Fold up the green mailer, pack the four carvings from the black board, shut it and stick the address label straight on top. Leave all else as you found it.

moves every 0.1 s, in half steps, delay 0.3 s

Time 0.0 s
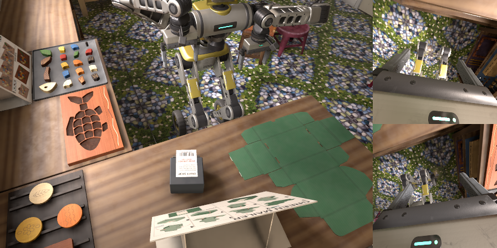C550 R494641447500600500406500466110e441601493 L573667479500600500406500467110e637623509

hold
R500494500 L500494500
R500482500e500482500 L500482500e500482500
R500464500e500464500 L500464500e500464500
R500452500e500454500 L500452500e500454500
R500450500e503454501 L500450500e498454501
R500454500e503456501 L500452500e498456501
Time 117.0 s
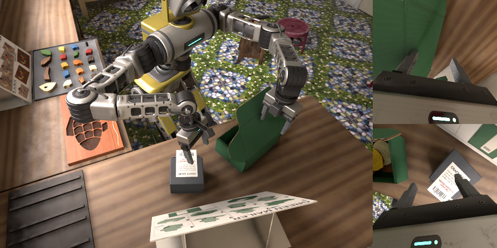C550 R511680371521597485444499417088e428624374 L577666392499600500566501425076e579622463

L504508498500500500460
L506516494500500500460
L505520493500500500460
L505518493499500498460
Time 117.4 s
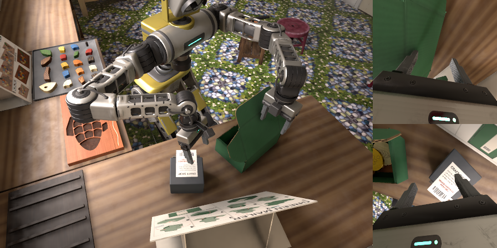C550 R511680371521597485444499417088e428624374 L577666392500600500566500425076e579622463

L504510495499500498466
hold
hold
L503466496499504498540
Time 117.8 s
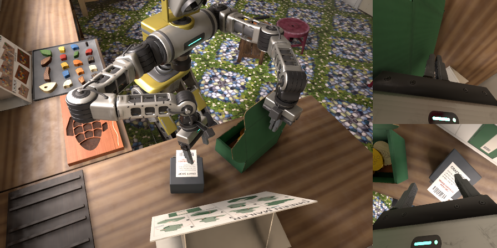C550 R511680371521597485444499417088e428624374 L578670390500600500566500425000e578624462

L507430492497510495540
L508414489494512494540
L510418490494510494536
L510420490496510493500
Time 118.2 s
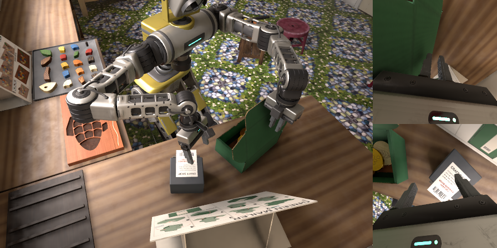C550 R511680371521597485444499417088e428624374 L579665390501600499565499424031e577623462

L508418489496512493500
L506420485494518489500
L505428484491524484500e426468482
L502444478487532480500e483470502
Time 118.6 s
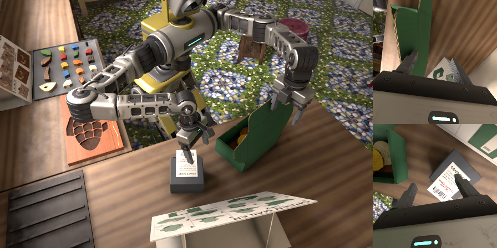C550 R511680371521597485444499417088e428624374 L580647387506600495558493419076e570613459

L498460476486536478500
L496470477486538478500
L495472478487536480500
L498484488491522489500
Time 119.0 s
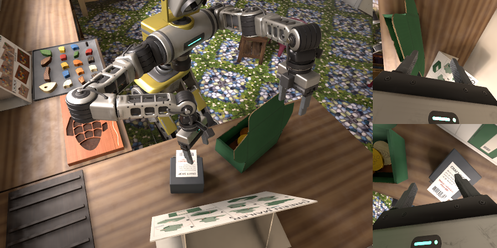C550 R511680371521597485444499417088e428624374 L581633383516598486538480410076e558605457

L500496496
hold
hold
L491504512495500496500
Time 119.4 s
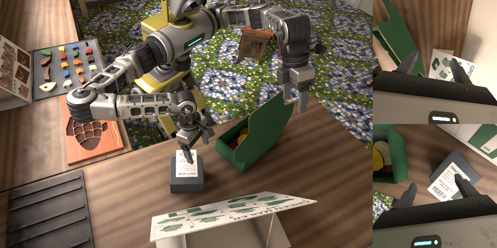C550 R511680371521597485444499417088e428624374 L580628380523594474516470406076e565601462

L480506522490500490500
L477506529487498489500
L472508532486498487500
L465512540484500484500
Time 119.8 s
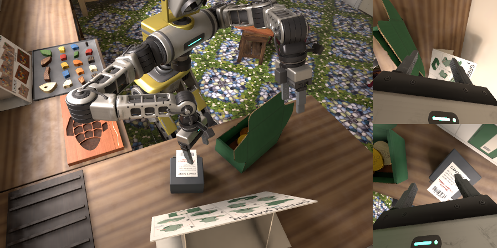C550 R511680371521597485444500417088e428624374 L579629381525593472515468407076e568601464

L467514539485500485500
L480518522491500491500
L495522503
L503524496
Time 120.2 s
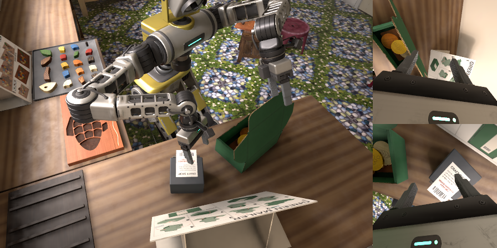C550 R511680371521597485444500417088e428624374 L572631389535585461512455411076e580598474

L500522500
L493518508501500502500
L487518514504500503500
L487520514505500504500
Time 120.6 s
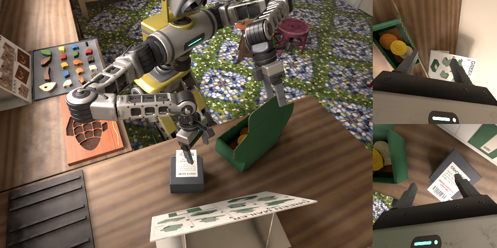C550 R511680371521597485444500417088e428624374 L571635390537583459511452413076e583598477

L485522515505500504500
L485524515505500504500
L485526515505500504500
L487528514505500504500
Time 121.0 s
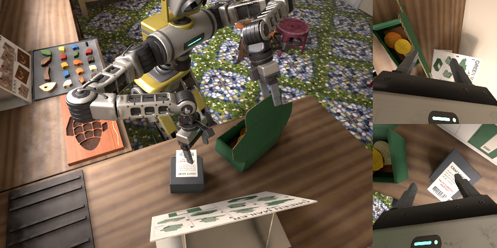C550 R511680371521597485444499417088e428624374 L568637393536585461512454412076e583598477

L488536516505496509500
L490556519505484518500
L495574521505472525500
L504582516503466526500
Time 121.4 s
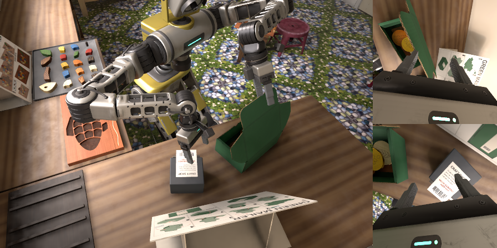C550 R511680372521597485444499417088e428624374 L565640398533587465514458410076e584599478

R502500499 L513576507504464523500
L521572497505464522500
L530566488506466519500
L536558478503470514500
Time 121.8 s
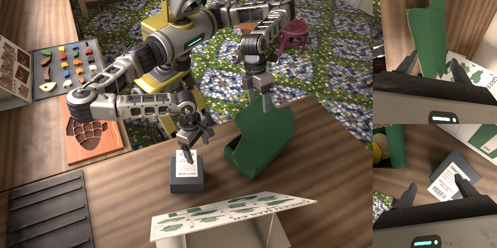C550 R511680371521597485444499417088e428624374 L564654402524594474539466414076e588605478

L534544474500476509500
L519524485
L507508496
hold
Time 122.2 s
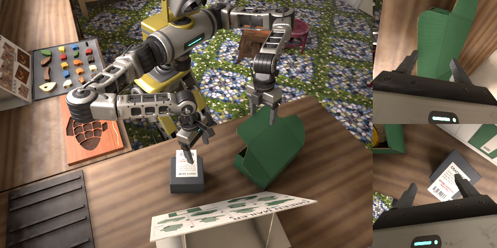C550 R511680371521597485444499417088e428624374 L570667399516597483562477425076e589613475

hold
R500500500500500500460 L512468489490498490500
R500500500500500500460 L525436479479496482500
R500500500500500500460 L528424473474498478500
R500500500500500500482 L529426470476500477500
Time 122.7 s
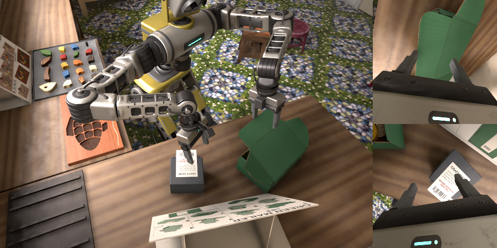C550 R511680371521597485444499417088e428624374 L571669398516597483565477427076e589615474

L528426468477500479500
L524426473477500479500
L506434494478500480500
R505502497499500498500 L486448519481500483500
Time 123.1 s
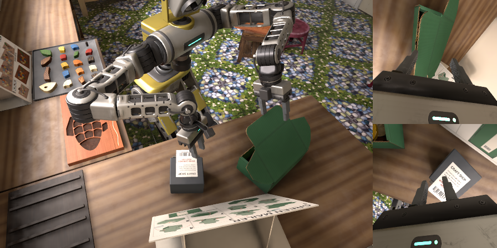C550 R511680371521597485444499417034e428624374 L577654392530590468561456434076e588608477

R532508487487508484500 L460480552489500488500
R558514477475518471500e520500491 L441510579493500492500
R571516475469520465500e532498487 L432524592495502496500
R573514475468520463500 L429526594495502496500
